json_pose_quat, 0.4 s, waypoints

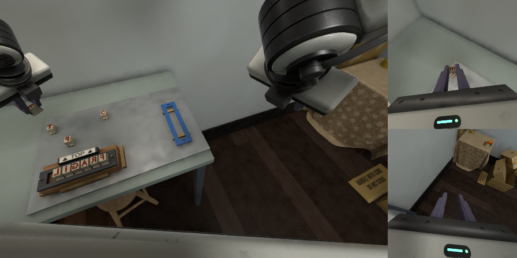R 420 -200 195, 48 -47 -74, -70 -72 0, 35. L 437 487 123, 21 58 -79, 93 -36 -2, 21. Base. Camera 143 4 443, 59 3 -80, 5 -100 0
{"right": {"position": [0.420, -0.200, 0.195], "rotation": [0.135, 0.865, -0.350, 0.334], "gripper": 0.035}, "left": {"position": [0.437, 0.487, 0.123], "rotation": [0.192, -0.782, -0.531, -0.264], "gripper": 0.021}, "base": [0.000, 0.000, 0.000]}

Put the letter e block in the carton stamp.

{"left": {"position": [0.429, 0.481, 0.123], "rotation": [0.156, -0.851, -0.407, -0.291], "gripper": 0.000}}
